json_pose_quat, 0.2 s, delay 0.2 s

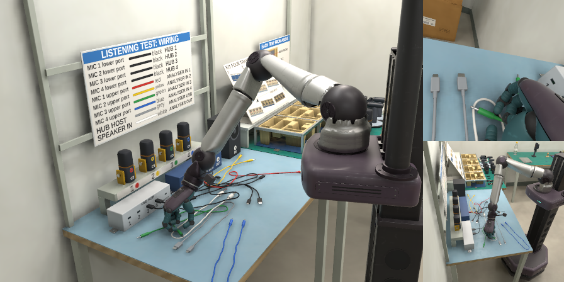R 523 40 3, -12 14 -98, 76 65 0, 8, tips 17 31 106, 18 64 108, 6 44 73, -10 41 64, -21 38 58. Base. Camera 93 1106 729, 27 -90 -35, -96 -27 -4
{"arm": {"position": [0.523, 0.040, 0.003], "rotation": [0.082, -0.417, -0.905, -0.037], "gripper": 0.008, "thumb": [0.017, 0.031, 0.106], "index": [0.018, 0.064, 0.108], "middle": [0.006, 0.044, 0.073], "ring": [-0.010, 0.041, 0.064], "little": [-0.021, 0.038, 0.058]}, "base": [0.000, 0.000, 0.000]}

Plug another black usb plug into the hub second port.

{"arm": {"position": [0.539, 0.023, 0.038], "thumb": [0.017, 0.030, 0.106], "index": [0.018, 0.064, 0.107], "middle": [0.006, 0.044, 0.074], "ring": [-0.010, 0.040, 0.065], "little": [-0.021, 0.039, 0.059]}}
